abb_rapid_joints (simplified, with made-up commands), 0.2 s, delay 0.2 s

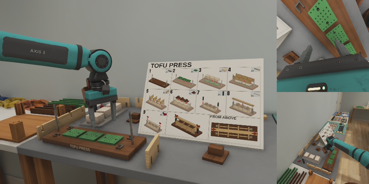R joints 19 -2 106 0 76 -95, 599 -192 921, -1 0 -100, -97 25 1, 76. Base. Camera 126 -773 1185, 75 63 -22, 63 -77 -7
MoveAbsJ [19.5,-1.6,105.6,-0.3,76.4,-95.1], v10, fine, tool0;
g_MoveTo 75.7;
Set_base [0.0,0.0,0.0];

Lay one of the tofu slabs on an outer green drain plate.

MoveAbsJ [10.3,0.0,102.5,0.2,77.5,-54.4], v300, fine, tool0;
Set_base [0.0,-0.1,0.0];
